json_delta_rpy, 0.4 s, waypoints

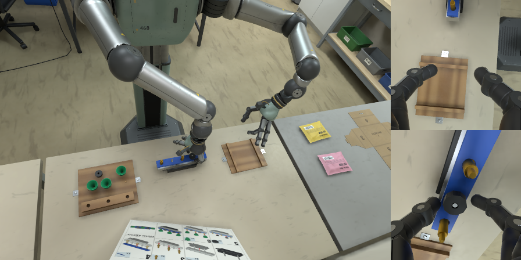R 538 81 85, 0 0 -100, -90 -43 0, 37, tips 0 -28 145, 23 98 133, 0 27 147, -23 92 138. L 513 313 234, 6 -53 -85, -100 -2 -5, 46, tips 0 32 145, 23 -103 129, 0 -31 147, -23 -102 129. Base. Camera 910 -149 972, -47 27 -84, 27 95 15

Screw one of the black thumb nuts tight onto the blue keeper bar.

{"right": {"position": {"x": 0.7, "y": 0.2, "z": -0.3}, "rotation": {"roll": -0.1, "pitch": 0.2, "yaw": 16.7}, "grip": 0.19, "thumb": {"thumb_x": 0.0, "thumb_y": 6.5, "thumb_z": 0.0}, "index": {"index_x": 0.0, "index_y": 4.4, "index_z": -3.8}, "middle": {"middle_x": 0.0, "middle_y": -8.3, "middle_z": 0.0}, "ring": {"ring_x": 0.0, "ring_y": 10.8, "ring_z": -9.1}}, "left": {"position": {"x": 0.2, "y": 0.0, "z": -0.4}, "thumb": {"thumb_x": 0.0, "thumb_y": 0.8, "thumb_z": 0.1}, "index": {"index_x": 0.0, "index_y": 0.9, "index_z": 0.5}, "middle": {"middle_x": 0.0, "middle_y": -0.6, "middle_z": -0.1}, "ring": {"ring_x": 0.0, "ring_y": 0.1, "ring_z": 0.1}}, "base": {"forward": 0.1, "left": 0.0, "turn_left": 0.0}}
